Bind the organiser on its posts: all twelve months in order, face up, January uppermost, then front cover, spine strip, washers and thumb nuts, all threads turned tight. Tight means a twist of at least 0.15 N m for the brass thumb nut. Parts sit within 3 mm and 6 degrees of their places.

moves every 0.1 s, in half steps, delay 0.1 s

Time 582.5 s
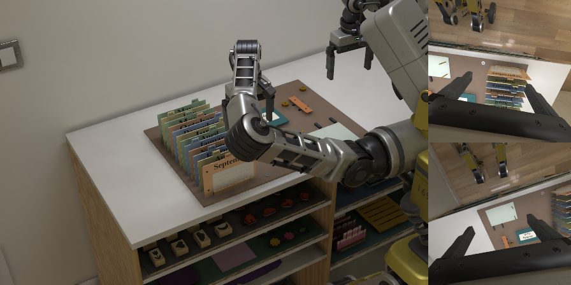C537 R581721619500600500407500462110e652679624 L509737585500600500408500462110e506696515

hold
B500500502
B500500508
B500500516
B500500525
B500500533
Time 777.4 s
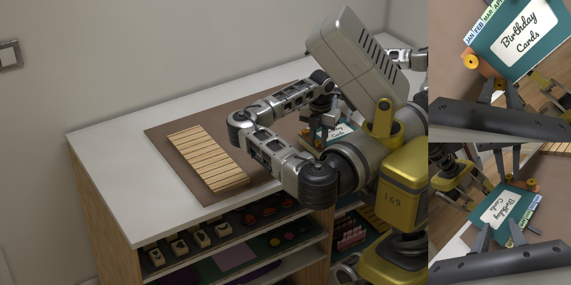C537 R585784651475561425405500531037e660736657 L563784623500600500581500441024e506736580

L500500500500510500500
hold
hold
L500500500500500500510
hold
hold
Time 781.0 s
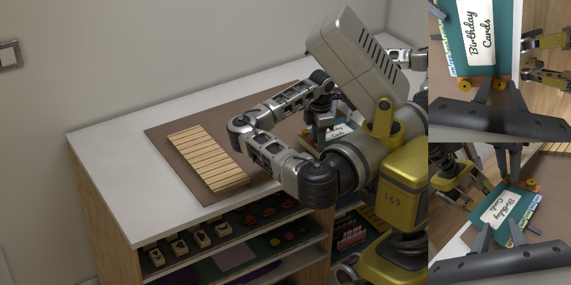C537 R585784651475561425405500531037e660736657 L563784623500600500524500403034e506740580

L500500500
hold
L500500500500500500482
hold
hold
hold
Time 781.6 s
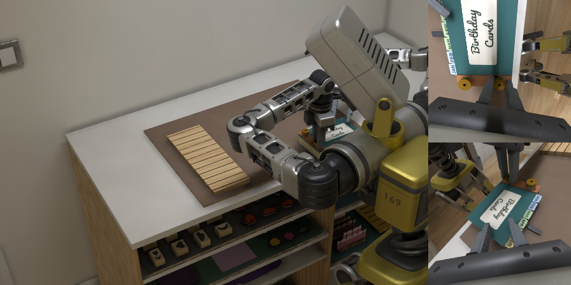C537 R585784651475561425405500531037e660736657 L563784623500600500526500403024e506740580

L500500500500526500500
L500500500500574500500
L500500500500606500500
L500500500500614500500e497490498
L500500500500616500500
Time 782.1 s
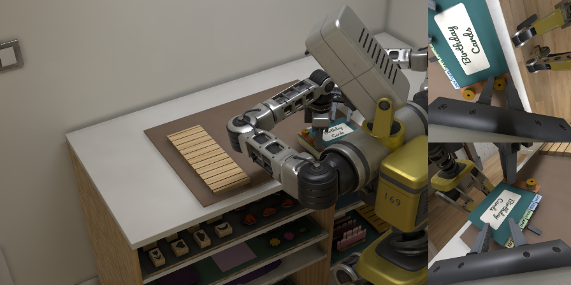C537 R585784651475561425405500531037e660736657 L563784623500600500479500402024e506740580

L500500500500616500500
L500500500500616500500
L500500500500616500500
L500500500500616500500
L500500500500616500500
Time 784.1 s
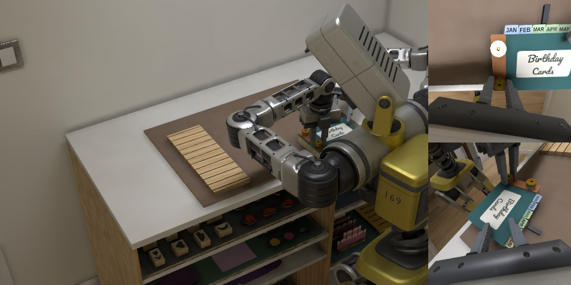C537 R585784651475561425405500531037e660736657 L563784623500600500599500511024e506737580

L500498500499616502500
L500500500499590502500
L500500500500542500500
L500498500500510500500
hold
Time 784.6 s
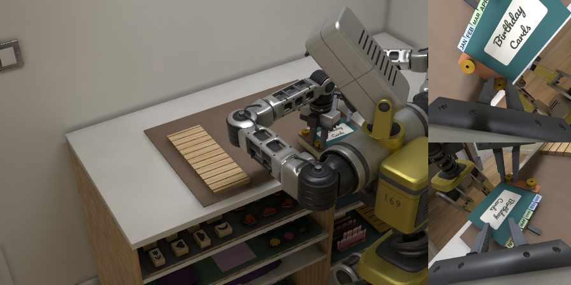C537 R585784651476561425405500531037e660737657 L563784623500600500574500433024e505736580

hold
L500500500500500500510
hold
hold
hold
L499500502500474500500
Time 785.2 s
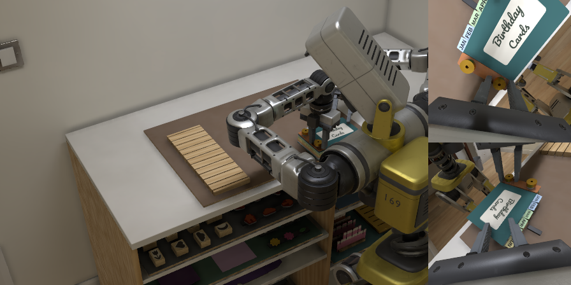C537 R585784651476561425405500531037e660737657 L563784623500600500574500433034e505736580

L499500502500428500500
L500500500500396500500
L502500501500386500500
L502500501500384500500e500498500
L500502500500384500500
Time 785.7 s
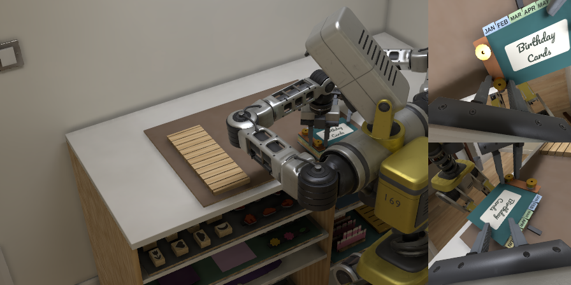C537 R585784651476561425405500531037e660737657 L563784623500600500600500495034e506737580

L500502500500384500500
L500500500500384500500
L500500500500384500500e498496499
L500500500500384500500
L499500502500384500500
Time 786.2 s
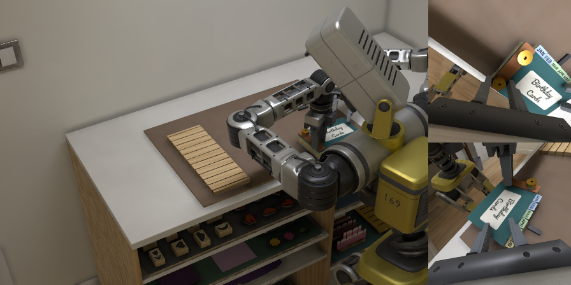C537 R585784651476561425405500531037e660737657 L563784623500600500550500587034e506736580

L499500502500384500500
L500500500500384500500
L500500500501384498500e498500499
L500500500501384498500
L500500500500384500500
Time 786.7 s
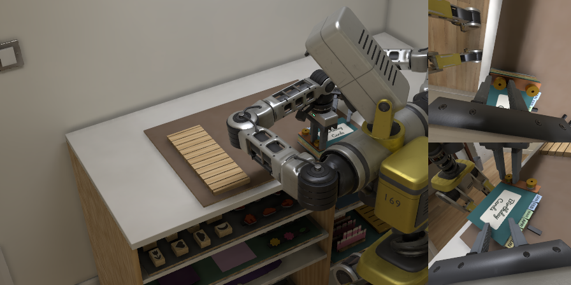C537 R585784651476561425405500531037e660737657 L563784623500600500445500584034e506737580

L500502500500386500500e500500500
L499502502500386500500
L499500502500384500500
L502500501500384500500e498498499
L502500501500384500500
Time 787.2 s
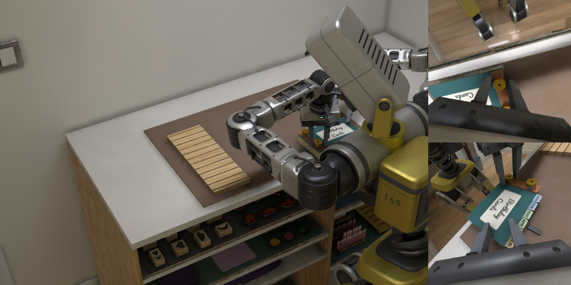C537 R585784651475561425405500531037e660737657 L563784623500600500401500490034e506738580

L500500500500384500500
L500500500501384498500
L500500500501384498500
L499500502500384500500e500498500
L499502502500384500500
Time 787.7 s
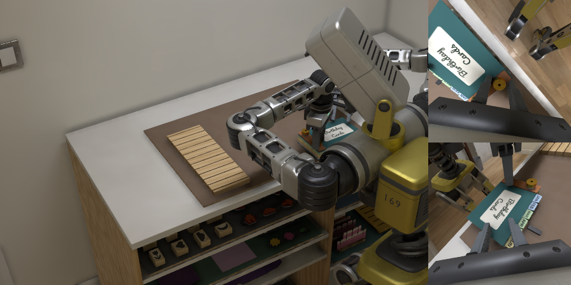C537 R585784651476561425405500531037e660737657 L563784623500600500464500407034e506738580

L500500500500410500500
L500500500500458500500
L500500500500490500500
hold
hold
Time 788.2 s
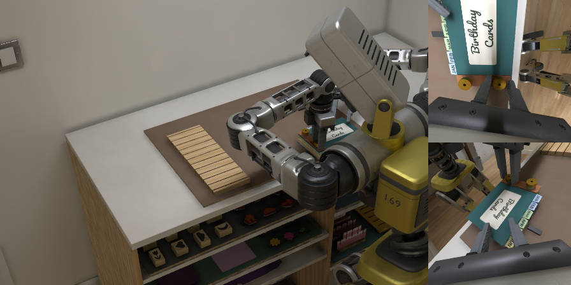C537 R585784651476561425405500531037e660737657 L563784623500600500526500403034e506738580

L499502502500500500482
hold
hold
hold
L502500501500528500500
L502500501500574500500
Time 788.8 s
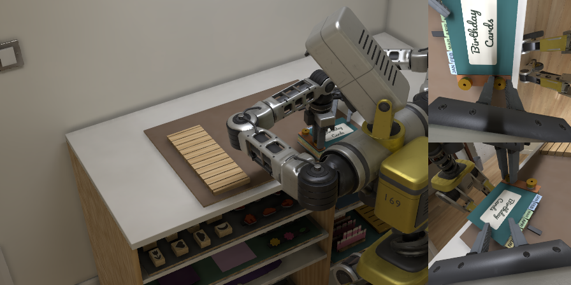C537 R585784651476561425405500531037e660737657 L563784623500600500526500403024e506738580

L502500501500604500500e498496499
L500500500500614500500
L500500500500616500500
L499500502500616500500
L499500502500616500500e498494499
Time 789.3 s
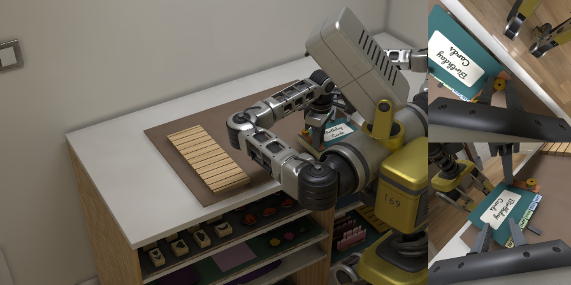C537 R585784651476561425405500531037e660737657 L563784623500600500440500420024e506738580

L500500500500616500500
L500500500499616502500
L500500500499616502500
L502500501500616500500
L501500503500616500500
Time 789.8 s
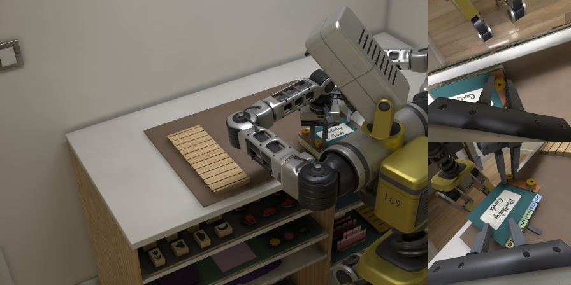C537 R585784651476561425405500531037e660737657 L563784623500600500402500518023e506737580

L499500502500616500500e498494499
L500500500500616500500
L500500500500616500500
L500500500500616500500
L502500501500616500500
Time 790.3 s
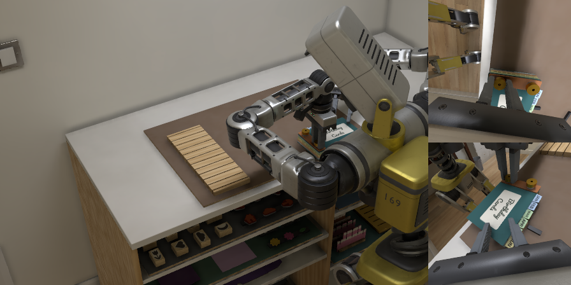C537 R585784651475561425405500531037e660737657 L563784623500600500471500596023e505737580

L502500501500616500500
L500500500500616500500e499490502
L499500502500618500500
L499500502500618500500
L499500502502616501500
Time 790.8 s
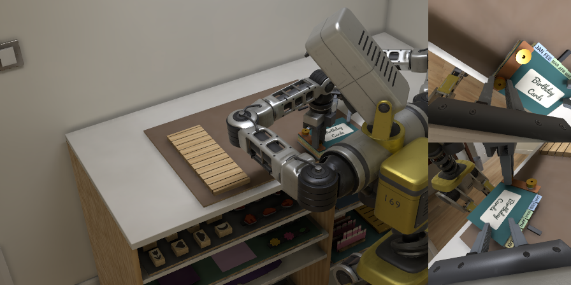C537 R585784651476561425405500531037e660738657 L563784623500600500572500569024e506736580

L502500501502616501500
L500500500500618500500
L500500500498618499500e498494499
L500500500500618500500
L502500501500592500500
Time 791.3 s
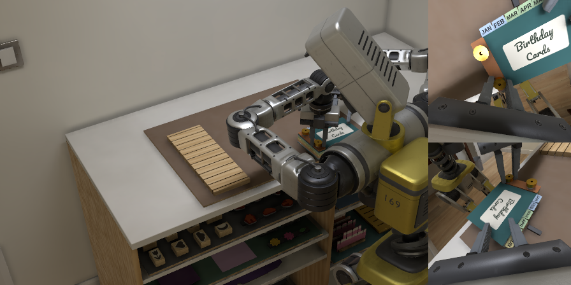C537 R585784651476561425405500531037e660737657 L563784623500600500595500468025e506736580

L502500501500544500500
hold
L500500500
hold
L500500500500502500512
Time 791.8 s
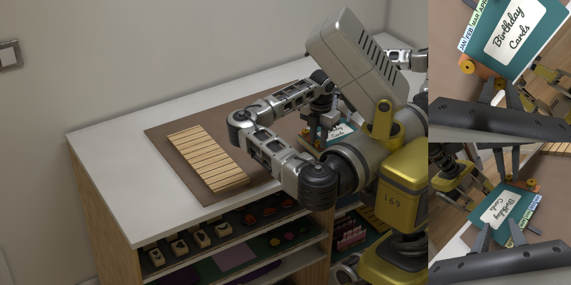C537 R585784651476561425405500531037e660737657 L563784623500600500574500433023e506736580

hold
hold
hold
L499498502
L499496502
L500490500500474500500
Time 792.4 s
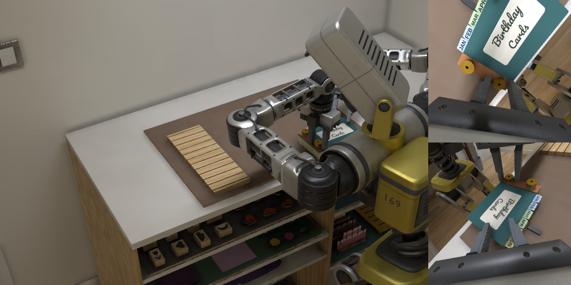C537 R585784651476561425405500531037e660737657 L563784623500600500573500432035e506736580

L500482500500426500500
L499480502500394500500
L497482505500384500500e503486502
L495488513500382500500e503486502
L490494522500382500500e505488503
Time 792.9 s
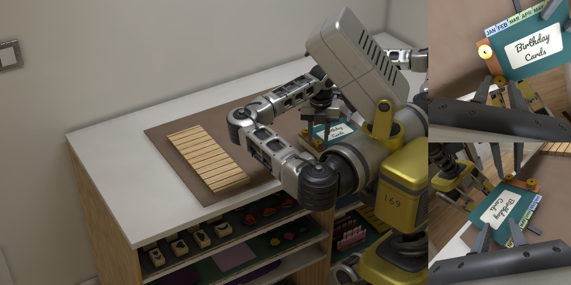C537 R585784651476561425405500531037e660737657 L563779623500600500600500495035e506734580

L484498528500384500500
L481500533500384500500
L481500538500382500500
L481500538500382500500
L484500532500384500500e510496506
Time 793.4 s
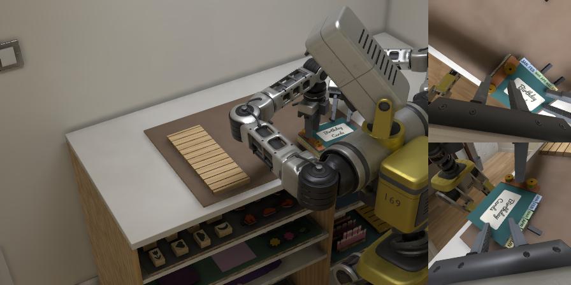C537 R585784651476561425405500531037e660737657 L559779631500600500548500588035e508732582

L487502527502384501500e509494505
L492504518502384501500e503494499
L495506509500384500500
L498508503500382500500
L499510502500382500500
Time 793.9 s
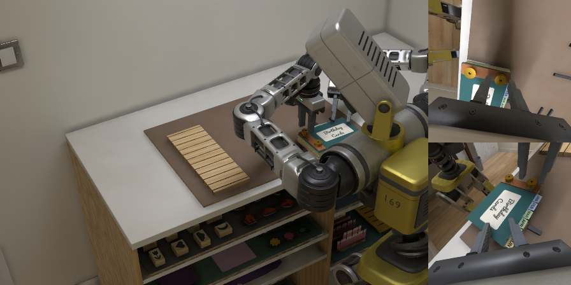C537 R585784651476561425405500531037e660738657 L556779637500600500443500582035e510732583

L500514500500384500500e497506498
L500516500500384500500e498500499
L500516500500382500500
L499512502500382500500
L499508502500410500500
